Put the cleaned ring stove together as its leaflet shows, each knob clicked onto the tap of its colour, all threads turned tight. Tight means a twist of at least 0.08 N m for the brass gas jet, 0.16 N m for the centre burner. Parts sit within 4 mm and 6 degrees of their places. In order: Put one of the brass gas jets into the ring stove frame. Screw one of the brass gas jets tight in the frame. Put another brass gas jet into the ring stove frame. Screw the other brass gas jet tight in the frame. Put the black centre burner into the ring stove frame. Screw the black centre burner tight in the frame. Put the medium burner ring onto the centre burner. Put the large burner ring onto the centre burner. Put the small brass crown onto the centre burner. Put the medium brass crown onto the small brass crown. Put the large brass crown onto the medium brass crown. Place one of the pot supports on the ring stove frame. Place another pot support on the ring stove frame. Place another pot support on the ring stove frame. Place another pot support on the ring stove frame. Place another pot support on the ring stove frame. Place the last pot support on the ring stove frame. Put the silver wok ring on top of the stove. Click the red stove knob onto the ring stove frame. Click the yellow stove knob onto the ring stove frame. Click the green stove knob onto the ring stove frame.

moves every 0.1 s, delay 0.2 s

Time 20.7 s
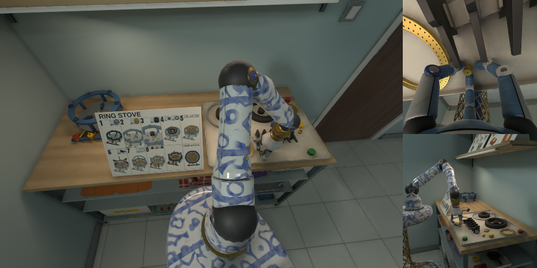C552 R577680365490599509573514433025t500479647i518510646m482510646e525564344

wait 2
Ri501501500
R499499500t500504500i496498500m504498500
Rt500505500
R500498500t500505500m504497500
Rt500505500i495497500m505497500
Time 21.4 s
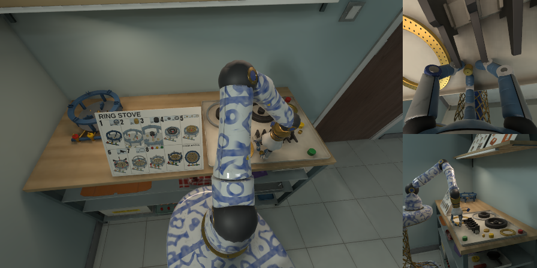C552 R577679365490599509573514433022t500481647i517510647m483510647e524563344

Rt500499500m500499500
Ri498499500
Rt500504498i496498497m505497497
Rt500509497i492496495m510495495
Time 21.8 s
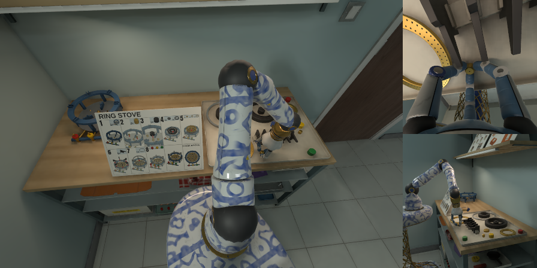C552 R577679365490599509573514433017t500483647i513507647m485508648e524563344

Rt500507497i494497496m509495496
Rt500506497i493496496m509495495
hold
Rt500506498m509495496
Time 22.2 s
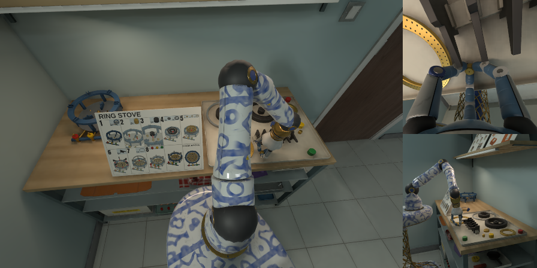C552 R577679365490599509573514433014t500485646i512507646m486508647e524563344

hold
hold
hold
hold
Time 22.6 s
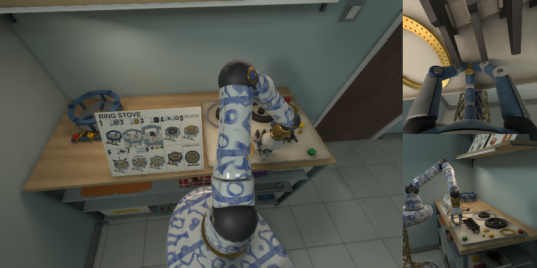C552 R577679365490599509573514433014t500485647i512507646m486508647e524563344

R500496500e500497500
R500488500e500489500
R500480500e500481500
R500475500e500477499
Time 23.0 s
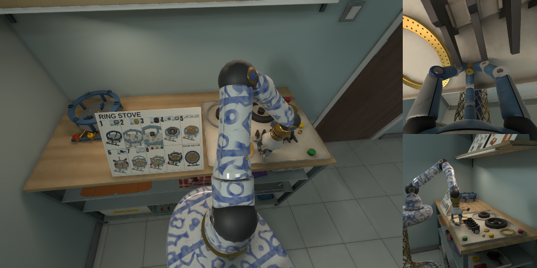C552 R577678365490599509573514433014t500485647i512507646m486508647e524563344

R500475500e500477499
R500478500e500479500
R500486500e502485503
hold
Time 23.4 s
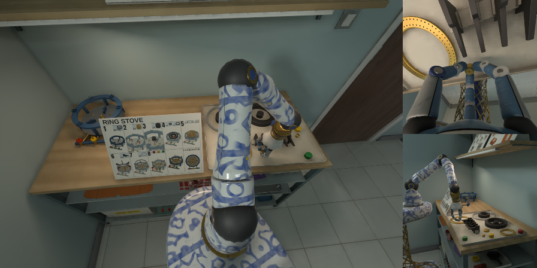C552 R577678365490599509573514433014t500485647i512507646m486508647e524562343

hold
Rt500507497i492497497
hold
hold
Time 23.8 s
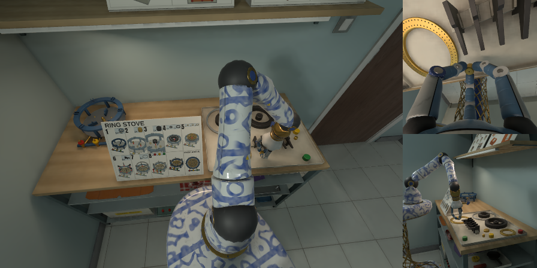C552 R577679365490599509573514433014t500485647i512507646m486508647e524563344

R496494504500496500500m510494495
R491489510501491499500i492496496
R482490518502483498500
R476495525502476497500
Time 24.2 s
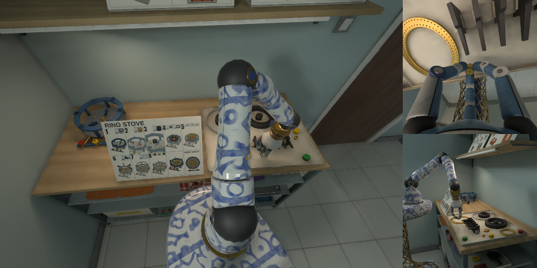C552 R575677367490599509577514437014t500486646i512508646m486508647e523562343

R470498532503470496500m511494494
R467499535504466496500t500508496i490495495m512493494
R465500536504464496500i490495494m513493493
R465501536503464496500
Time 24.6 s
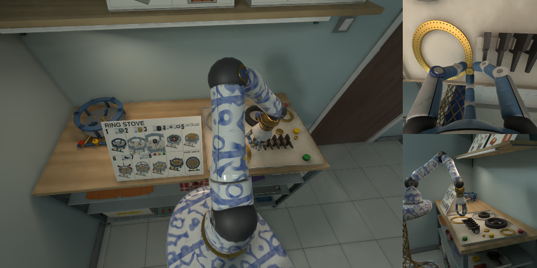C552 R564676379491599510596511473014t500486646i512508646m486508647e516560342

R465501536503465496500e484506502
R465501536503465496500i490495495e484508503
R464501534503465496500e486507503
R463501533503465496500e487507502
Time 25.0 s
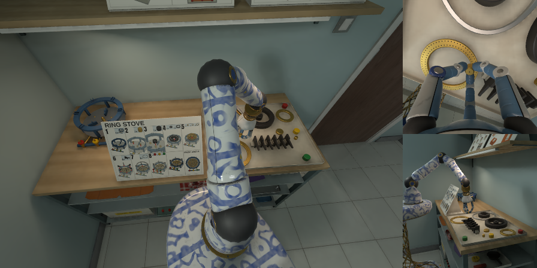C552 R549676394493599509597505525013t500486646i512508646m486509647e509563342

R461501531504464496500e487507502
R459500528503464496500
R457500525503465496500
R456501522503465496500
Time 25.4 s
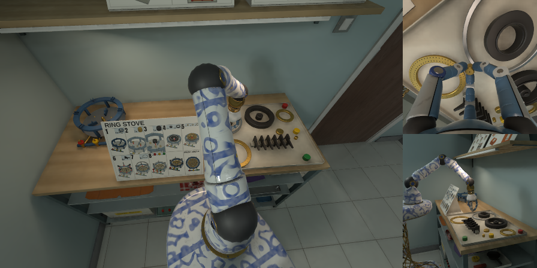C552 R533676406494599510572497569014t500486646i512508646m487509647e504566343

R454501519503465496500
R453501517502465495500
R453501514502465495500
R455501512502467496500
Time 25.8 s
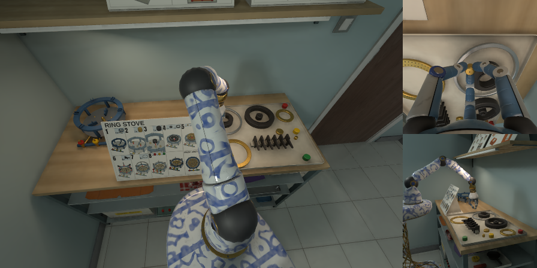C552 R514677415496599510529491595014t500486646i512508646m487509647e497569344

R461500510502471497500
R468501509501476497500
R476501506501482498500
R483500504501488499500
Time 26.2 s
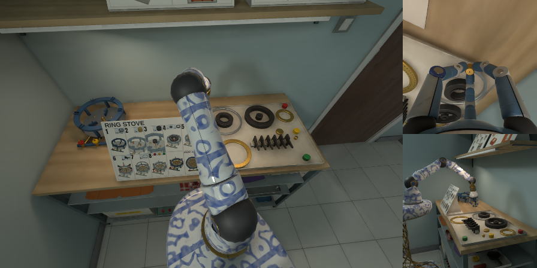C552 R497677419497599511486489598014t500486646i512508646m487509647e492572344

R491499502501494500500
hold
hold
R500500500500500500500
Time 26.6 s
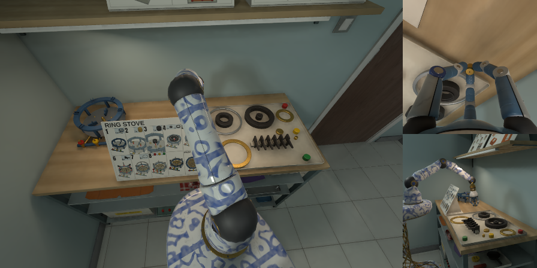C552 R492677420497599512475488596014t500486646i512508646m487509647e491573343

R500500500
hold
hold
B501504498
B503511496
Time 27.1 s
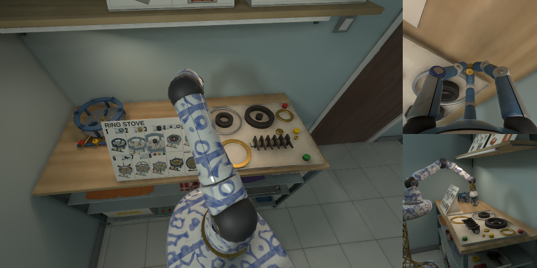C552 R492677420497599512475488596014t500486646i512508646m487509647e491573344

Rt501508496i490496495 B505519492
B507526489
B509533486
B511540483
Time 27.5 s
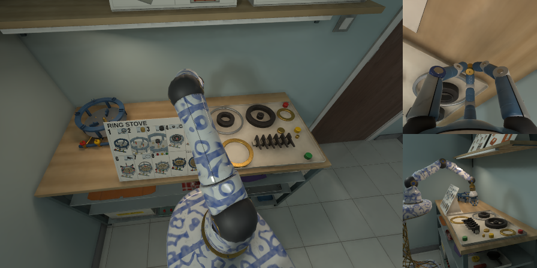C552 R492677420497599512475488596013t500486646i512508646m487509647e491573343

B513547480
B515553478
B517558476
B518563474
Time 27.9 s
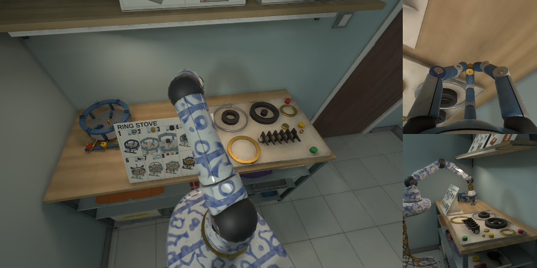C552 R492677420497599512475488596013t500486646i512508646m487509647e491573344

B519566472
B520569471
B520570470
B520571470
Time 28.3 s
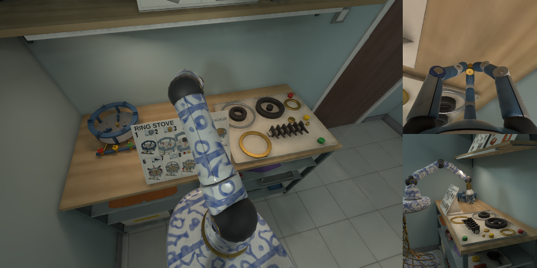C552 R492677420497599512475488596013t500486646i512508646m487509647e491573344

B521571470
B521570471
B520568472
B518565473
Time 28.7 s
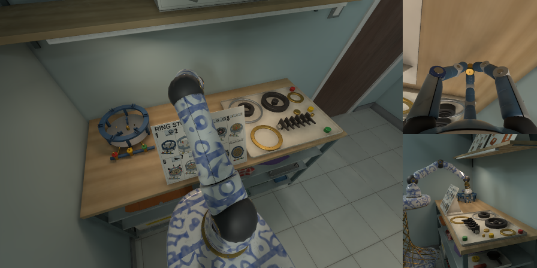C552 R493677420497599512475488596013t500486646i512508646m487509647e492573344

B517561474
B516557476
B515553478
B513546481
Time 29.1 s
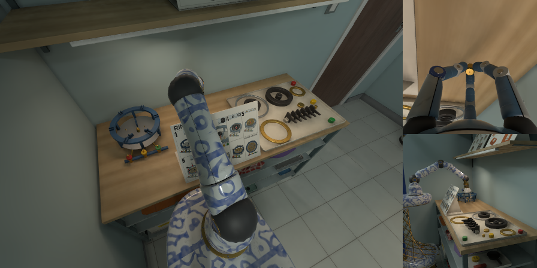C552 R492677420497599512475488596013t500486646i512508646m487509647e491573344

B511539484
B509532486
B506524490
B504517493
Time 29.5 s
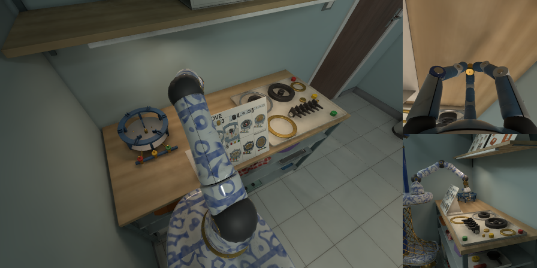C552 R493677420497599512475488596013t500486646i512508646m487509647e492573344

B502509496
hold
hold
Rt501507497i489496495m514493493
